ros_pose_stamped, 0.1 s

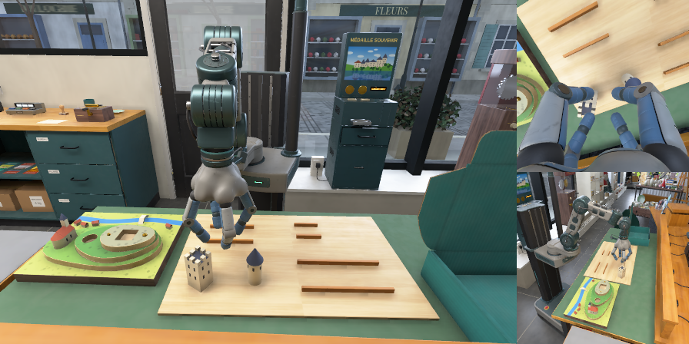R 582 146 137, 0 -1 -100, 77 64 -1, 49, tips 0 -34 158, 34 0 158, 0 34 157, -34 0 157. Base. Camera 976 356 476, -86 -28 -42, -32 95 1
pose: {position: {x: 0.5824, y: 0.1458, z: 0.1369}, orientation: {x: 0.427, y: 0.904, z: -0.005, w: 0.000}}
gripper: {position: 0.0486}
thumb: {thumb_x: 0.0000, thumb_y: -0.0338, thumb_z: 0.1578}
index: {index_x: 0.0339, index_y: 0.0000, index_z: 0.1575}
middle: {middle_x: 0.0000, middle_y: 0.0339, middle_z: 0.1572}
ring: {ring_x: -0.0340, ring_y: 0.0000, ring_z: 0.1575}
base: {forward: 0.0000, left: 0.0000, turn_left: 0.000}

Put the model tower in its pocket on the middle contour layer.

pose: {position: {x: 0.5757, y: 0.1971, z: 0.1297}, orientation: {x: 0.470, y: 0.883, z: -0.001, w: -0.002}}
gripper: {position: 0.0489}
thumb: {thumb_x: 0.0000, thumb_y: -0.0337, thumb_z: 0.1578}
index: {index_x: 0.0338, index_y: 0.0000, index_z: 0.1576}
middle: {middle_x: 0.0000, middle_y: 0.0338, middle_z: 0.1573}
ring: {ring_x: -0.0339, ring_y: 0.0000, ring_z: 0.1575}
